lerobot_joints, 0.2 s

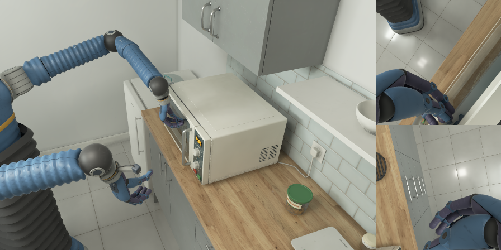R joints 106 33 -97 71 -66 71 -43, 926 -104 1314, 25 86 -44, 1 -46 -89, 46, tips 15 11 144, 23 72 143, 5 72 142, -10 73 138. L joints 113 53 -115 95 88 -79 -104, 808 454 1169, 64 46 -61, 50 35 79, 0, tips 16 -41 143, 25 -48 144, 5 -47 144, -10 -46 137. Torso joints 479. Camera 1308 -730 2054, -30 76 -58, 93 37 1
{"right_j1.pos": 106.3, "right_j2.pos": 33.1, "right_j3.pos": -97.2, "right_j4.pos": 70.7, "right_j5.pos": -65.5, "right_j6.pos": 71.1, "right_j7.pos": -42.6, "right_grip.pos": 40, "right_thumb_x.pos": 15.3, "right_thumb_y.pos": 10.7, "right_thumb_z.pos": 144.1, "right_index_x.pos": 23.3, "right_index_y.pos": 72.4, "right_index_z.pos": 142.7, "right_middle_x.pos": 5.5, "right_middle_y.pos": 71.7, "right_middle_z.pos": 141.6, "right_ring_x.pos": -10.4, "right_ring_y.pos": 72.6, "right_ring_z.pos": 137.5, "left_j1.pos": 113.1, "left_j2.pos": 53.3, "left_j3.pos": -115.1, "left_j4.pos": 95.4, "left_j5.pos": 87.8, "left_j6.pos": -78.9, "left_j7.pos": -103.5, "left_grip.pos": 0, "left_thumb_x.pos": 15.6, "left_thumb_y.pos": -40.7, "left_thumb_z.pos": 142.6, "left_index_x.pos": 25.4, "left_index_y.pos": -48.1, "left_index_z.pos": 144.0, "left_middle_x.pos": 4.9, "left_middle_y.pos": -46.7, "left_middle_z.pos": 143.7, "left_ring_x.pos": -10.4, "left_ring_y.pos": -45.8, "left_ring_z.pos": 137.4, "t1.pos": 478.6}

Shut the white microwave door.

{"right_j1.pos": 106.2, "right_j2.pos": 33.1, "right_j3.pos": -97.2, "right_j4.pos": 70.9, "right_j5.pos": -65.6, "right_j6.pos": 71.0, "right_j7.pos": -42.6, "right_grip.pos": 40, "right_thumb_x.pos": 15.9, "right_thumb_y.pos": 10.4, "right_thumb_z.pos": 144.0, "right_index_x.pos": 23.4, "right_index_y.pos": 72.4, "right_index_z.pos": 142.7, "right_middle_x.pos": 5.5, "right_middle_y.pos": 71.7, "right_middle_z.pos": 141.6, "right_ring_x.pos": -10.4, "right_ring_y.pos": 72.3, "right_ring_z.pos": 137.5, "left_j1.pos": 114.4, "left_j2.pos": 53.7, "left_j3.pos": -115.3, "left_j4.pos": 100.0, "left_j5.pos": 87.8, "left_j6.pos": -79.8, "left_j7.pos": -99.6, "left_grip.pos": 0, "left_thumb_x.pos": 15.6, "left_thumb_y.pos": -31.7, "left_thumb_z.pos": 142.6, "left_index_x.pos": 25.4, "left_index_y.pos": -51.1, "left_index_z.pos": 144.0, "left_middle_x.pos": 4.9, "left_middle_y.pos": -50.7, "left_middle_z.pos": 143.7, "left_ring_x.pos": -10.4, "left_ring_y.pos": -49.8, "left_ring_z.pos": 138.4, "t1.pos": 479.9}
